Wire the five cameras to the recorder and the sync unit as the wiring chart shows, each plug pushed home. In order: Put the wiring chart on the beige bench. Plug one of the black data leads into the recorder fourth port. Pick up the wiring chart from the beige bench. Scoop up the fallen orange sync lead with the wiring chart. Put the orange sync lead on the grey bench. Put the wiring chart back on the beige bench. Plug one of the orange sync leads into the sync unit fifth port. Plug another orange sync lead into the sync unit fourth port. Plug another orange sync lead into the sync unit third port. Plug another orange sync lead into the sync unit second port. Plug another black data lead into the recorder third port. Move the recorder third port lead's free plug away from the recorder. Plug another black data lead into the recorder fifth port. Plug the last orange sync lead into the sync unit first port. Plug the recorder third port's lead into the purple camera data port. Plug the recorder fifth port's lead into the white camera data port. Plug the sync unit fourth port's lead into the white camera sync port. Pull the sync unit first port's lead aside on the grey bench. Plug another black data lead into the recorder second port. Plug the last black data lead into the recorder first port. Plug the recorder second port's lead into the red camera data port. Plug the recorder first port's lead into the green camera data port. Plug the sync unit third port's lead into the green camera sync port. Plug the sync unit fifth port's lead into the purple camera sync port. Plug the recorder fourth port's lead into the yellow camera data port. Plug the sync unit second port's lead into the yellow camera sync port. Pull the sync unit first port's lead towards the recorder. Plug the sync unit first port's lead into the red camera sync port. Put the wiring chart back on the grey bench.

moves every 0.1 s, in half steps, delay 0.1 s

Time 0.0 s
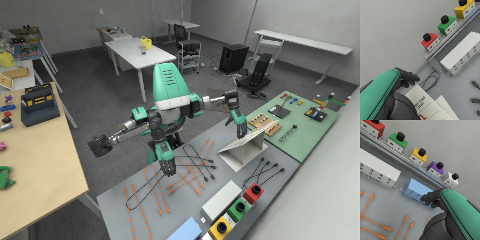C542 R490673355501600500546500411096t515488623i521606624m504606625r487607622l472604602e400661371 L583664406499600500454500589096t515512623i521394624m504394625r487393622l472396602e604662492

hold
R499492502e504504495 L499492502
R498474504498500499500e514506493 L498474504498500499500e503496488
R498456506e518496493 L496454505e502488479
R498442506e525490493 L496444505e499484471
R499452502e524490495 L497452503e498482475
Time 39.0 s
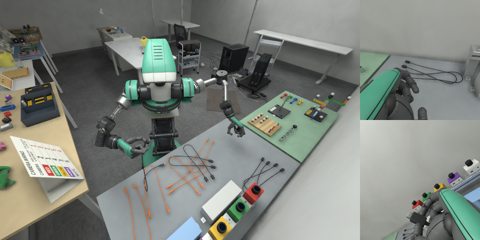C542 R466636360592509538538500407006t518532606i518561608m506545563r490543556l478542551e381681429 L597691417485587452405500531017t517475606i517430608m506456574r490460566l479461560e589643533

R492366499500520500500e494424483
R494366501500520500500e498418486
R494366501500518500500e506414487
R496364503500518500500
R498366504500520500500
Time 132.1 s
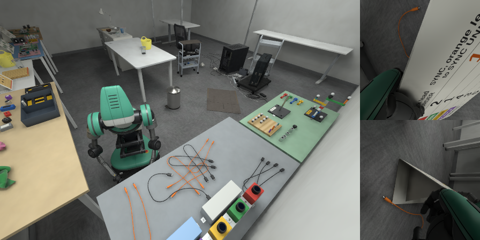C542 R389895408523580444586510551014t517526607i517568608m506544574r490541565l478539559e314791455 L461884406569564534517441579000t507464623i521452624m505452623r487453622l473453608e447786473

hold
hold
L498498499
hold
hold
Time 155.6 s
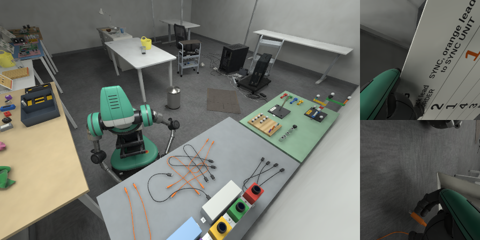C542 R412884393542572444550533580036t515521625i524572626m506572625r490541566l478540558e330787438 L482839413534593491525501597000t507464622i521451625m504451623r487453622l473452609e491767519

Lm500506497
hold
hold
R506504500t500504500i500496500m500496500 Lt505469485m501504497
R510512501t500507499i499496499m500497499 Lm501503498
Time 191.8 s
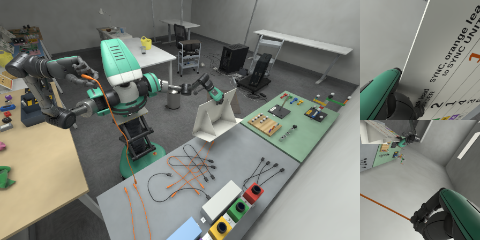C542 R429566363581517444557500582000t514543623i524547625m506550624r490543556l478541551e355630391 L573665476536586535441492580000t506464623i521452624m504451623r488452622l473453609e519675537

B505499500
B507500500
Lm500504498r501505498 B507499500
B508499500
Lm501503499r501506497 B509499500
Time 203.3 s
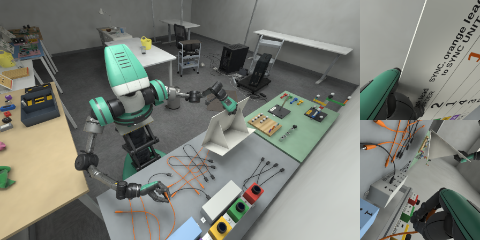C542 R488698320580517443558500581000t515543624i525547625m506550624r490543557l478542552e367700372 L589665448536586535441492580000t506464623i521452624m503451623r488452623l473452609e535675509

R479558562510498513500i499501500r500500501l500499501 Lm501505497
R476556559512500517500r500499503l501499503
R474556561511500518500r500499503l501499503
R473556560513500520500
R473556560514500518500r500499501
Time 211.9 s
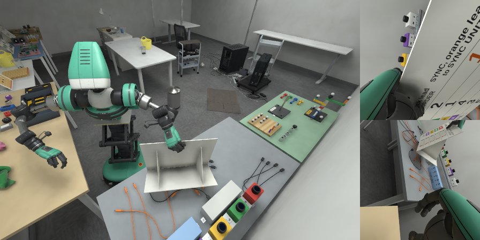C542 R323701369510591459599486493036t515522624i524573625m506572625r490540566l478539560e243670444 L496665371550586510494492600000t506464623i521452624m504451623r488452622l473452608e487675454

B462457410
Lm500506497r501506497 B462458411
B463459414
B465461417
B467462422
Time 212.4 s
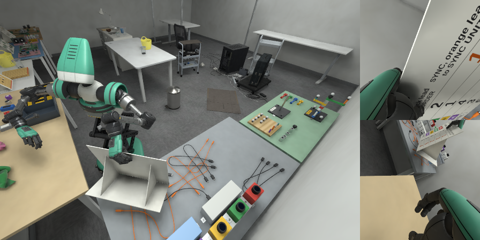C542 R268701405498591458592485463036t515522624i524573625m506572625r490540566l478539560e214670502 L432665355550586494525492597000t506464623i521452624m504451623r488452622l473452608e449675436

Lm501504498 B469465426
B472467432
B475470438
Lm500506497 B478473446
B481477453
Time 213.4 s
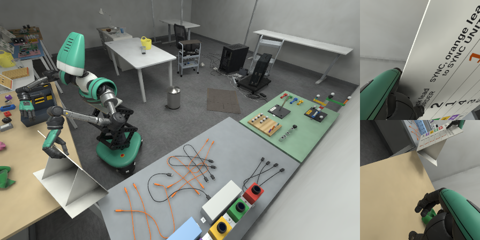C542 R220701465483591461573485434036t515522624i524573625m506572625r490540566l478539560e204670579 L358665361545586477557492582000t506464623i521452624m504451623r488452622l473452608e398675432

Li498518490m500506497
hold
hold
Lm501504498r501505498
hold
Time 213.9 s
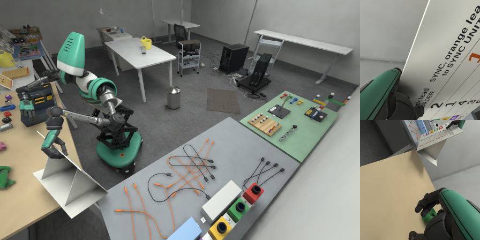C542 R220701466483591462573486433036t515522624i524573625m506572625r490540566l478539560e204670581 L357665361545586477557492582000t506464623i521452624m503451623r488452622l473452608e397675432

hold
hold
Li498519490m501505497r501506497
R503494498496500498500
R507484493491500494500
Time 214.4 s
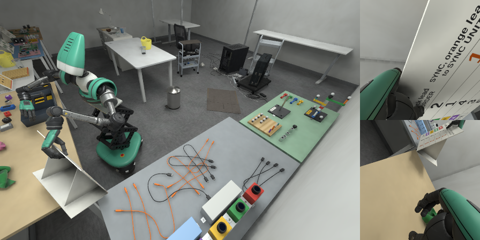C542 R220701465483591461573485433036t515522624i524573625m506572625r490540566l478539560e204670581 L357665361545586477557492582000t506464623i521452624m505451623r487452622l473452609e397675432

R512472485484502487500 Li498518490m500507496
R512460478478504481500e503506505
R513446472470506477500e504510507
R509430470464508471500e506510508 Lm500505497
R500416468458512466500e506506513
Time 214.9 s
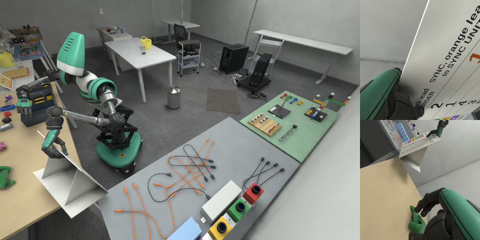C542 R224691460494584446567463436036t515522624i524573625m506572625r490540566l478539560e204671582 L357665361545586477557492582000t506464623i521453624m504452623r487452622l473452609e397675432

R483402468453520462500e507506514
R465392473450528459500e508508516 Lm501504498r502506497
R442386482449536457500e510508518
R417386491451546456500e511506519
R392392505453554452500 Lm500506497r500504498
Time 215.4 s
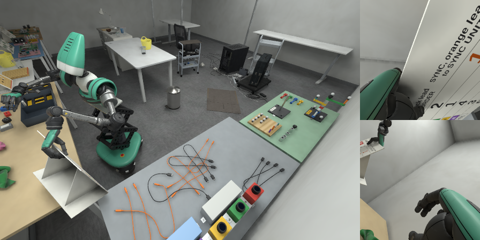C542 R216664452503556417535422449036t515522624i524573625m506572625r490540566l478539560e206672586 L357665361545586477557492582000t506464623i521453624m505451623r488452622l473452609e397675432

R373400523457560447500e512506521
R361412541462562441500e512504521
R359430556470564438500e512502521 Lm501504498r501506497
R368446570475560435500e512500521
R380472579483558432500e511502519
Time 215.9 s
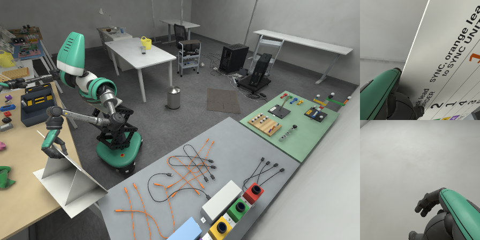C542 R183641460477532408471407475036t515522624i524573625m506572625r490540566l478539560e209673591 L357665361545586477557492582000t506464623i521453624m504451623r487452622l473452609e397675432

R393498584490554432500e511500519 Lm500506497
R410520588500550432500e512496521
R428538590507546432500e511492519
R446546592514542435500e510486518 Lm501504498
R465550591519538439500e509486520
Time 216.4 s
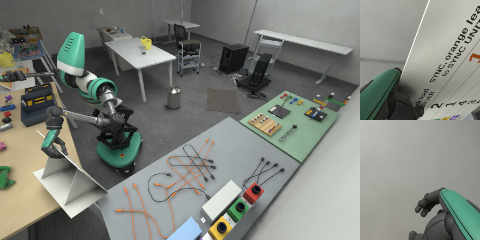C542 R160645482463547420420440502036t515522624i524573625m506572625r490540566l478539560e212673596 L357665361545586477557492582000t506464623i521453624m503452624r488452622l473452609e397675432

R482544587522532444500e507482517
R499542580524524450500e506484513
R512536571525518454500e504484509 Lm500505497
R524532564522512458500e505484511
R530526555520508462500e503484508
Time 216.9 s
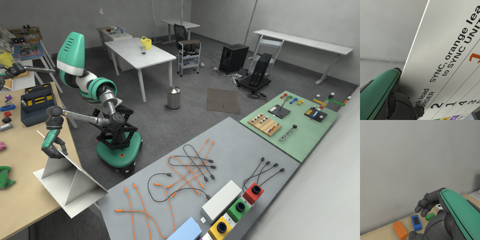C542 R158657502474574439404478515036t515522624i524573625m506572625r490540566l478539560e214670600 L357665361545586477557492582000t506464623i521453624m504452624r488452622l473452609e397675432

R529520546519504468500e502486506
R526514535516502474500e501490504 Lm501504498
R523510528514500481500e500488500
R517506518508500487500
R507500510
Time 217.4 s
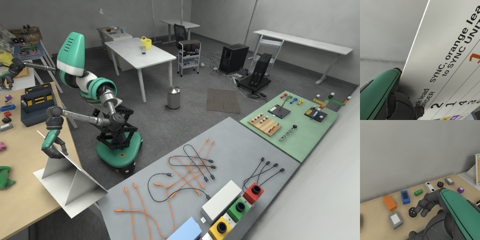C542 R166662512491586450401499516036t515522624i524573625m506572625r490540566l478539560e215668602 L357665361545586477557492582000t506464623i521453624m504451624r488452622l473452609e397675432

hold
Lm501505497
R500498500
hold
Lm500506496
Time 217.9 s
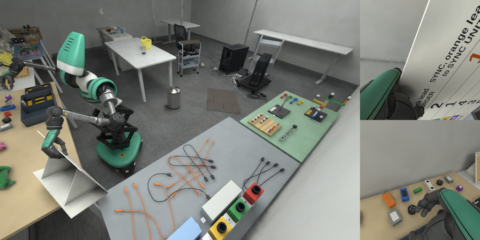C542 R166662513492586450401500516036t515522624i524573625m506572625r490540566l478539560e215667602 L357665361545586477557492582000t506464623i521453624m505451623r488452622l473452609e398675432

hold
L484500508
L457504519502502499500
L434506528503504498500m500505497
L425506532505506497500
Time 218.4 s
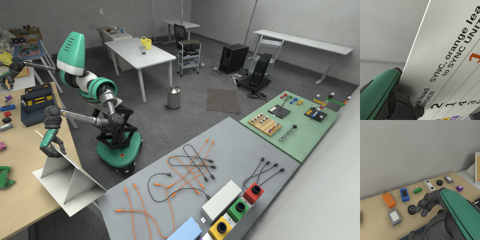C542 R166662513492586450401500516036t515522624i524573625m506572625r490540566l478539560e215667602 L352666363545586477557491581000t506464623i521453624m504452623r488452622l473452608e396675431

L425506532505506497500
L425508532503506498500m501503499
L426508530503506498500
L426508530503504498500e458494485
L428506532505504497500m501505498e467480484
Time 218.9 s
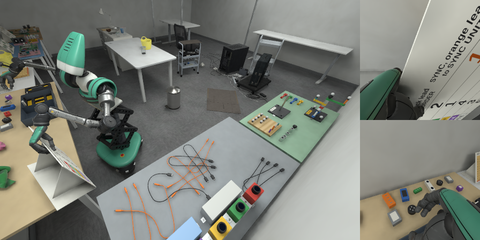C542 R166662513492586450401500516036t515522624i524573625m506572625r490540566l478539560e215667602 L334668370547586478561487578000t506464623i521452624m504451624r488452622l473452608e384677427

L428508532505506497500e473472485
L428508532503506498500e472470487
L426508530503506498500m501505497e468470488
L426508530503504498500e468466488
L426508530505504497500m500506496r501505498e463466489
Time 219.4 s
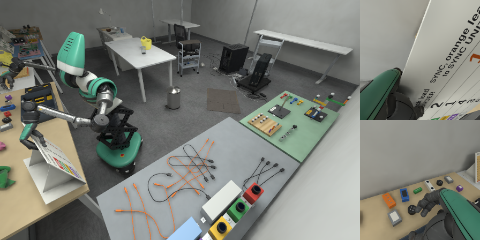C542 R166662513492586450401500516036t515522624i524573625m506572625r490540566l478539560e215667602 L315671378549585479564482575000t506464623i521452624m505452624r488452622l473452608e376671424

L426508530503506498500e462464490
L428508532504506499500e461462492
L442514525504504499500m501504498r501506497e468474495
L467520508503502498500e477490498
L486530497503502498500
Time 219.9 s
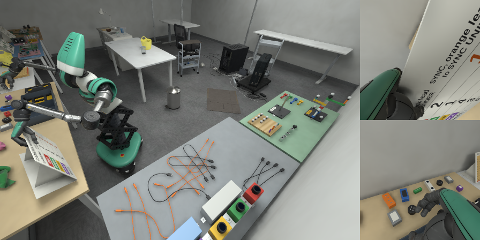C542 R166662513492586450401500516036t515522624i524573625m506572625r490540566l478539560e215668602 L299674385550584481566477572000t506464623i521453624m504451623r487452622l473452608e367662421

L496530491503500498500
L496532493505500497500m501505497r502507497
L493532493
L494524494503500498500
Lm500507496r501506497
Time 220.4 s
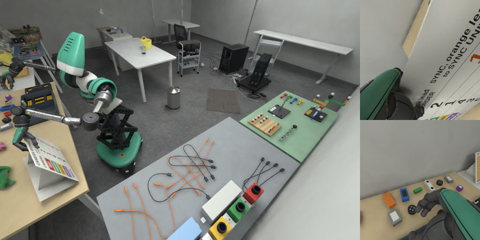C542 R166662513492586450401500516036t515522624i524573625m506572625r490540566l478539560e215668602 L297682383552584483565473571000t506464623i521452624m505451623r488452622l473452608e365665422

L500500500
hold
Lm501505497l501501500
hold
L500502500
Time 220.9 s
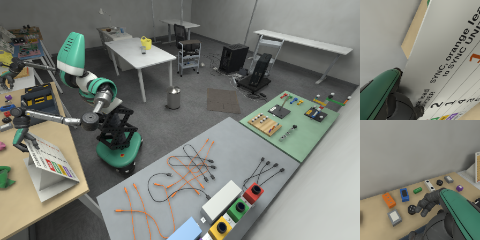C542 R166662513492586450401500516036t515522624i524573625m506572625r490540566l478539560e215668602 L297683382552584484565473571000t506464623i521452624m504452623r487452622l473452609e364666422

L501506502m500507496r502507497
L501510502
L500510500
L500510500m500505497l500502499
L500510500
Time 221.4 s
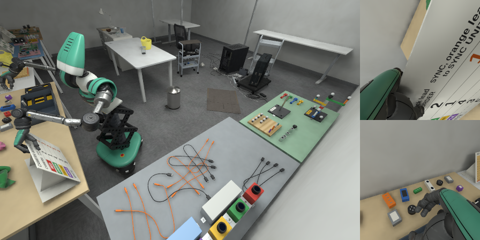C542 R166662513492586450401500516036t515522624i524573625m506572625r490540566l478539560e215668602 L297686382553584484565473571000t506464623i521452624m504452623r488452622l473452609e365667422

L499512503
L501498502m501504498r501506497
L501496502
hold
hold
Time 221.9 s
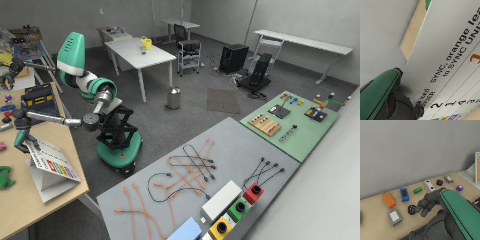C542 R166662513492586450401500516036t515522624i524573625m506572625r490540566l478539560e215668602 L297686382553583484565472571000t506464623i521453624m504451623r488452622l472452609e365667422

Lm500505497
hold
L498498501
L495500496502500499500m501503498
L493500493503500498500
L492500491505500497500
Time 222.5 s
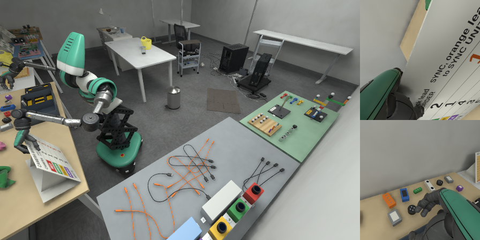C542 R166662513492586450401500516036t515522624i524573625m506572625r490540566l478539560e215668602 L296686382553583484565472570000t506464623i521453624m503451623r488452622l472452609e364667422

L492500491503500498500m501505497
L493500490503500498500
L493502490503500498500
L492502491505500497500
L492504491
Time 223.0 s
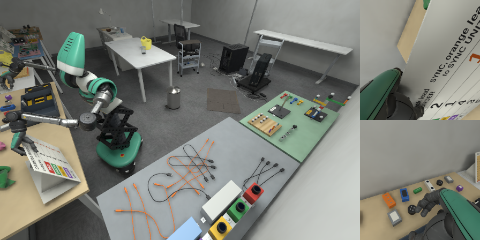C542 R166662513492586450401500516036t515522624i524573625m506572625r490540566l478539560e215668602 L294687380555582488564467569000t506464623i521452624m504451623r488452622l473452609e360666422

L493502493502500496500
L494502492502500496500
L494502492505500497500
L492504491
L492504491503500498500
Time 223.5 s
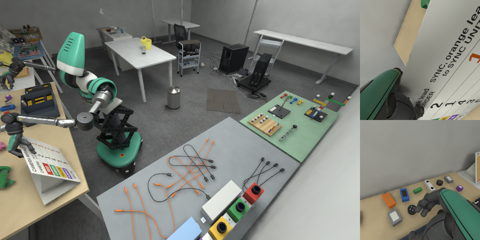C542 R166662513492586450401500516036t515522624i524573625m506572625r490540566l478539560e215668602 L293688377558581491563463568000t506464623i521452624m504451623r488452622l473452609e356665422

L492504491505500497500
L494504492505500497500
L494504492503500498500
L493504490502500496500
L492504491503500498500
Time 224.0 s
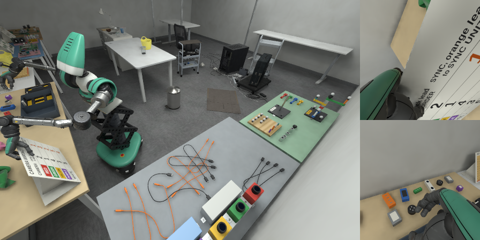C542 R166662513492586450401500516036t515522624i524573625m506572625r490540566l478539560e215668602 L291690375560580493562459567000t506464623i521452624m504451623r488452622l473452609e352665422

L493504493503500498500
L495502496
L498500497502500499500
hold
hold
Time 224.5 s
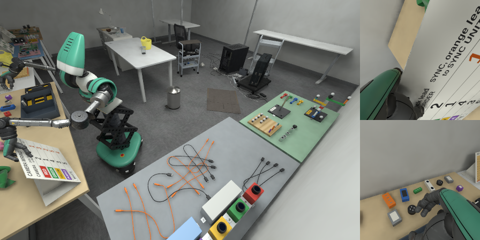C542 R166662513492586450401500516036t515522624i524573625m506572625r490540566l478539560e215668602 L289690374562578495561456566000t506464623i521452624m504451623r488452622l472452609e349664423

L501500502t505472488i498516491l501502499
Lt502486496i499508497m500502499r501503499l501501500
Lt500501500i499500500m500499500r500499500l500499500
Li500499500
L500498500t500501500i500498500m500498500r500498500
Lt500501500i500498500m500498500r500498500l500499499
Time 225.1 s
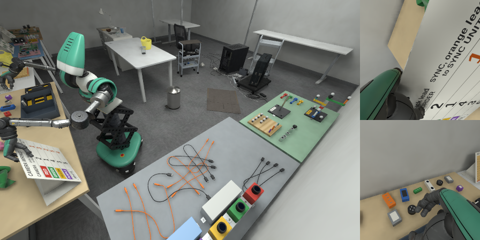C542 R166662513492586450401500516036t515522624i524573625m506572625r490540566l478539560e215668602 L289691374562579495561456566001t506467623i521451625m504450623r488451623l473451609e349664423

Lt500503499i500496499m500496500r500495500l499496500
Lt504508500i500487500m500488501r500490500l499482501
Lt506513501i500484501m500486501r500481500l500473500
Lt507516502i500478501m500483502r499476501l501474499
Lt505511501i500483500m500484501r500486499l500487500
